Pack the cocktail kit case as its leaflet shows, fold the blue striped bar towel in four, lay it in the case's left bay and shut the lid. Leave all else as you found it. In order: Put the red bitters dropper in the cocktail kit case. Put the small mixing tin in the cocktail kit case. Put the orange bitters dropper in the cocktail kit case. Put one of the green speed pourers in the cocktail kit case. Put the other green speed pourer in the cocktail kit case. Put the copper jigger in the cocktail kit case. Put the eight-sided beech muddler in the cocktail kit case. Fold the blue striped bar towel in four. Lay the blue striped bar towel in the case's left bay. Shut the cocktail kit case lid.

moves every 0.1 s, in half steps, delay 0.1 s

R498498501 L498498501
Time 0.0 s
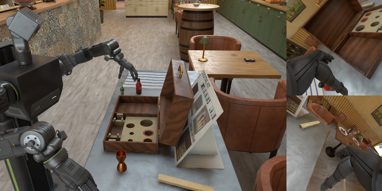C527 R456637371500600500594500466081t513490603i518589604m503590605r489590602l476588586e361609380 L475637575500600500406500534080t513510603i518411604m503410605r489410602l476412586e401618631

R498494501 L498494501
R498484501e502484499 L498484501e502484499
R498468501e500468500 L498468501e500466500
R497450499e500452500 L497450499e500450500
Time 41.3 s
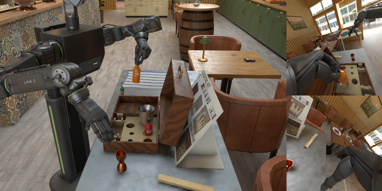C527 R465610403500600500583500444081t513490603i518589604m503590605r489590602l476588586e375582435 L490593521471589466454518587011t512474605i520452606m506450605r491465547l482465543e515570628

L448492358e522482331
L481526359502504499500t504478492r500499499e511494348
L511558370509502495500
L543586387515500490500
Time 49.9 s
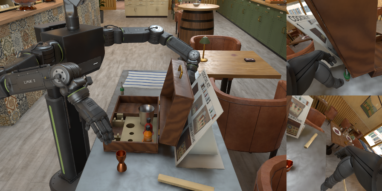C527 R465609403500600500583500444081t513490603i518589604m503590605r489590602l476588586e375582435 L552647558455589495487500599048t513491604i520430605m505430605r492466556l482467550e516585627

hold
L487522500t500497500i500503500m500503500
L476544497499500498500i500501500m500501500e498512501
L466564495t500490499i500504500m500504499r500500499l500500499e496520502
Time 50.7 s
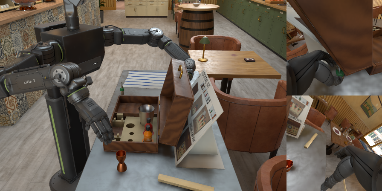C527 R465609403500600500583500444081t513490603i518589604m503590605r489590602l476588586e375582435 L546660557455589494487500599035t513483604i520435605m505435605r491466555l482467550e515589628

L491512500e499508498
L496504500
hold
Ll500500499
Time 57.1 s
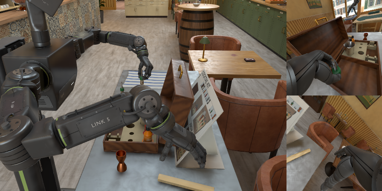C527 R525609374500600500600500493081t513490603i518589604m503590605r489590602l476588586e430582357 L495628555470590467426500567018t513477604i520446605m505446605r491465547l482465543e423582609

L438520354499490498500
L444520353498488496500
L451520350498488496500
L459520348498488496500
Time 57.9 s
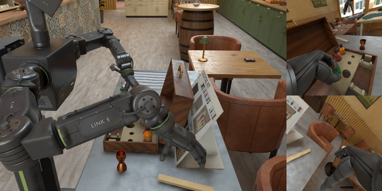C527 R525609374500600500600500493081t513490603i518589604m503590605r489590602l476588586e431582357 L482636504477591465418502557018t513477604i520446605m505446605r491464547l482465543e441583603

L505522342498488496500
L507522345498488496500
L506524357498488496500e605552360
L504534392e569548390
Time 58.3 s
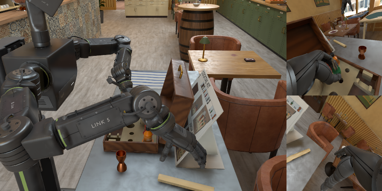C527 R525610373500600500600500493081t513490603i518589604m503590605r489590602l476588586e430582357 L483640477480591464414502552018t513477604i520446605m505446605r491464547l482465543e467590584

L503544433500494496500
L500538470
L500522491499498498500
hold
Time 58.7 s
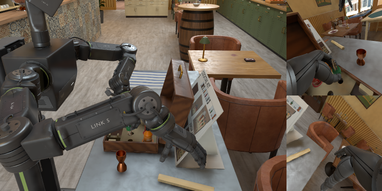C527 R525610373500600500600500493081t513490603i518589604m503590605r489590602l476588586e430582356 L484647465483591463413504549018t513477604i520446605m505446605r491464547l482465543e476597569

hold
hold
hold
hold
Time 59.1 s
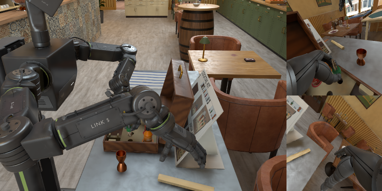C527 R525610373500600500600500493081t513490603i518589604m503590605r489590602l476588586e430582356 L484647465483591463413504549018t513477604i520446605m505446605r491464547l482465543e476598568

L497500504
hold
hold
L499498503
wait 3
L495510503510500488500
L491520500522500477500
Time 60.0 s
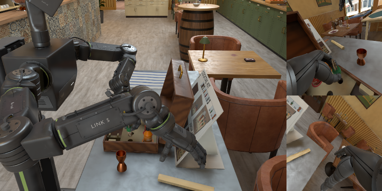C527 R525609373500600500600500493081t513490603i518589604m503590605r489590602l476588586e430582356 L484647465483591463413504549018t513477604i520446605m505446605r491464547l482465543e476598569

L487528496529500469500
L486528491530500466500
L490524494521500475500
L494518497
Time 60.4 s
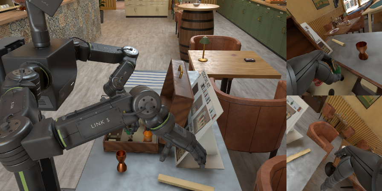C527 R525609373500600500600500493081t513490603i518589604m503590605r489590602l476588586e430582356 L483651465497597476414510550018t513477604i520446605m505446605r491464547l482465543e478601562

L492512497
L488506495498500501500
L492504497494500505500e498502501
L499504503489500513500e494496519
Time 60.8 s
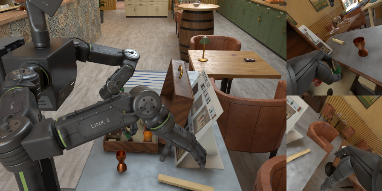C527 R525609373500600500600500493081t513490603i518589604m503590605r489590602l476588586e430582357 L482654464503598481414512550018t513477604i520446605m505446605r491464547l482465543e479603558

L510508511482500521500
L516512518476500528500
L516518518475500526500
L513522516480500522500
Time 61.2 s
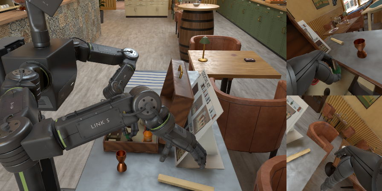C527 R525610373500600500600500493081t513490603i518589604m503590605r489590602l476588586e430582356 L483656465492596472413507549018t513477604i520446605m505446605r491464547l482465543e477603563

L507524510487498514500
L503522505
L499514503
hold
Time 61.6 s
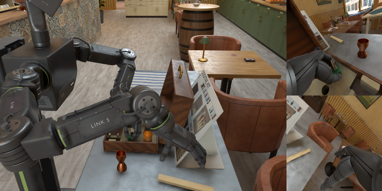C527 R525609373500600500600500493081t513490603i518589604m503590605r489590602l476588586e430582356 L484660466483591463413503548018t513477604i520446605m505446605r491464547l482465543e474605568

hold
hold
Lt500494499i500503500m500502500
L499498503t500501500i500501500m500501500
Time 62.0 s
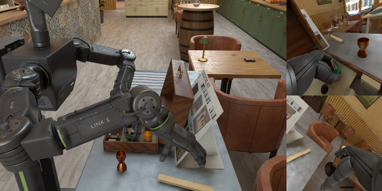C527 R525609373500600500600500493081t513490603i518589604m503590605r489590602l476588586e430582356 L484660466483591463412503548018t514477604i520446605m505446605r491464547l482465543e474606568

L499496503i500499500m500499500
Lt500502500i500499500m500498500
L498494501t500502500i500497500m500497500
L496490502t500503500i500497500m500497500
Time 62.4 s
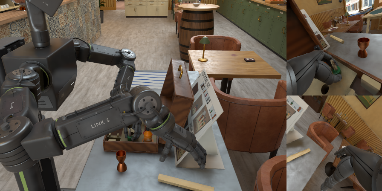C527 R525610373500600500600500493081t513490603i518589604m503590605r489590602l476588586e430582356 L485660466483591463412503548022t513479604i520445606m505444605r491464547l482465543e474605568

L496466502t500508500i500490500m500492500r500500501l500501501
L497436504t500511500i500488499m500488500r500502505l500502505
L499406503r500501504l500501504e515438508
L499390512t499505500l500501502e512422514
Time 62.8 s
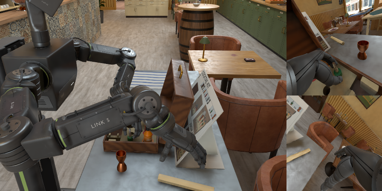C527 R525609373500600500600500493081t513490603i518589604m503590605r489590602l476588586e430582356 L484655466483591463412503548037t513486604i520436606m505436605r491465549l482466544e474603569

L506402551504496498500i500498500r500500502l500500501e490418546
L512422596508492498500l500500501
L517442631512490498500
L518452646512488498500r500500502l501500501
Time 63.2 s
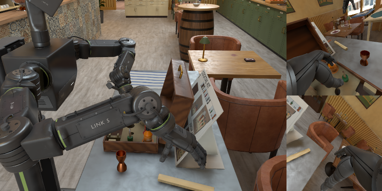C527 R525610373500600500600500493081t513490603i518589604m503590605r489590602l476588586e430582356 L486639473485592465411503546048t513491604i520431605m505430605r491466553l481467547e473590576

L521456652512488498500l501500501
L521458652514488497500l501500501
L521460652514488497500r500500501l500500501
L516464652514486497500l500500501
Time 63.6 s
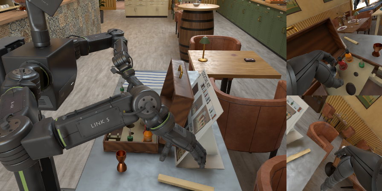C527 R525609374500600500600500493081t513490603i518589604m503590605r489590602l476588586e430582356 L489630499488595470408501540048t512491604i520431605m505430605r491466554l482467549e455582595

L508474654514486497500
L496484656514486497500r500501501
L482500656514486497500
L468512654514486497500e347518523
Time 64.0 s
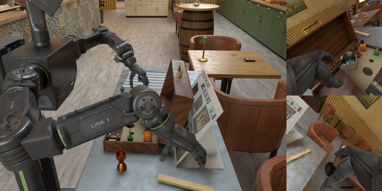C527 R525609374500600500600500493081t513490603i518589604m503590605r489590602l476588586e430582356 L492625525492597477405500533048t512491604i520431605m505430605r492466555l482467550e432580607

L456528649514486497500e345522511
L445538646514486497500e347522496
L441544641515486499500e355518486
L435548640515486499500e358512475
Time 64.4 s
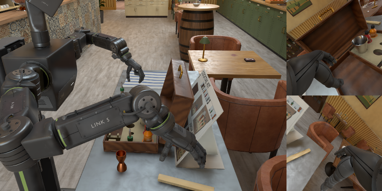C527 R525609374500600500600500493081t513490603i518589604m503590605r489590602l476588586e431583357 L485629551496599484403500525048t512491604i520431605m505430605r492467556l482467550e405584610

L435548640517486498500e374506466
L436548637514486497500e388502462
L437546634514488497500e405496461
L440542626514488497500e427496464
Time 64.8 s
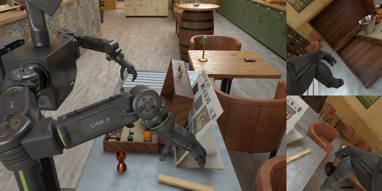C527 R525609374500600500600500493081t513490603i518589604m503590605r489590602l476588586e431582357 L475637575499600492401500517048t512491604i520431605m505430605r492467556l482467550e381585605

L450536607512490498500e442496471
L461526581509492500500e465500480
L476516549507494501500
L488508524
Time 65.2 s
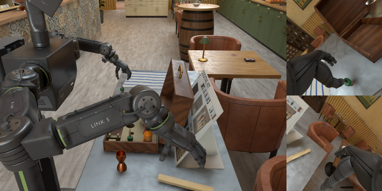C527 R525609374500600500600500493081t513490603i518589604m503590605r489590602l476588586e431583357 L466644595501600498401501511048t512491604i520431605m505430605r492467556l482467550e370585599

hold
L496500502500500500500
hold
hold
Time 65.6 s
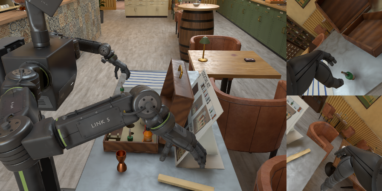C527 R525609374500600500600500493081t513490603i518589604m503590605r489590602l476588586e431583357 L465645598500600500400500509048t512491604i520431605m505430605r492467556l482467550e369585599

L498498501
L497502499t500497500i500503500m500503500
L495524496i500501500m500501500
L492548493t500492500i499504500m500503500r500500499l500500499
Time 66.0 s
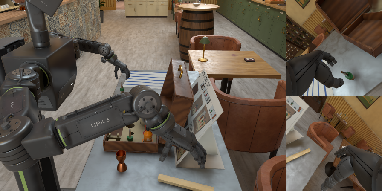C527 R525609374500600500600500493081t513490603i518589604m503590605r489590602l476588586e431583357 L465645598500600500400500509045t512490604i520432605m505432605r492467556l482467550e369585599

L492568493t500497500i500503500m500503500r500499500l500500501
L495574496t500496500i500503500r500500499l501500500e515518508
L496566497t500501500r500500501l501500501
L497554499
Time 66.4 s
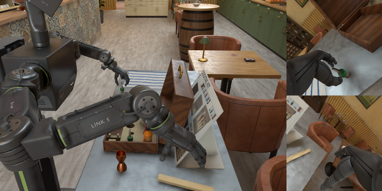C527 R525609374500600500600500493081t513490603i518589604m503590605r489590602l476588586e431583357 L464657597500600500400500509037t513485604i520435605m505435605r492466555l482467550e371586600

L497532499t500501500
L497516499
Lr500500499
hold
